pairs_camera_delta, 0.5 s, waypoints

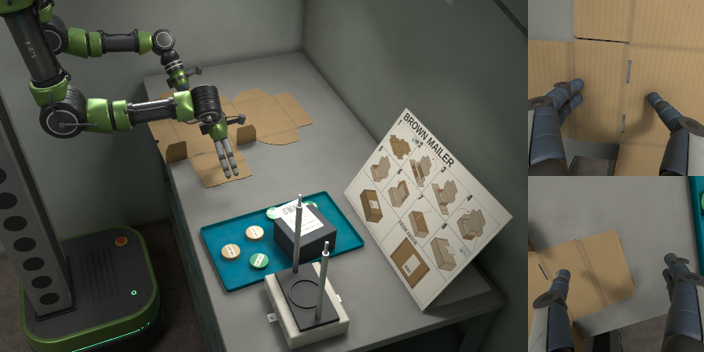R -103 -52 1501, 25 78 58, 16 55 -82, 126, tips 0 -76 146, 12 74 147, -12 75 146. L -256 -245 1793, 22 66 72, 38 62 -68, 90, tips 0 54 145, 12 -52 147, -12 -55 145. Base. Camera 1814, 0 -75 -66

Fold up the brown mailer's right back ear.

R: position x=+5 y=+86 z=-76 rotation rx=-3.1 ry=+9.7 rz=+16.7 grip=-1 thumb thumb_x=+0 thumb_y=+1 thumb_z=+0 index index_x=+0 index_y=+0 index_z=+0 middle middle_x=+0 middle_y=-1 middle_z=+0 | L: position x=-3 y=+9 z=+7 rotation rx=+0.2 ry=+0.0 rz=+0.3 grip=-2 thumb thumb_x=+0 thumb_y=+0 thumb_z=+0 index index_x=+0 index_y=+0 index_z=+0 middle middle_x=+0 middle_y=+2 middle_z=+1 | base forward=+0 left=+0 turn_left=+0.0
